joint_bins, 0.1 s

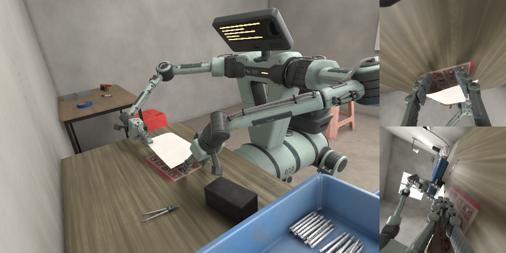R joints 95 41 -126 72 20 66 140, 615 -73 71, -6 99 -13, 20 -11 -97, 1. L joints 107 59 -117 104 131 -51 119, 533 139 34, 3 -64 -77, 100 5 1, 57. Torso joints 214. Camera 826 748 454, -40 -83 -38, -87 48 -13

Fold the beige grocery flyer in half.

127 126 127 125 128 129 133 0 133 127 132 128 127 115 121 126 128
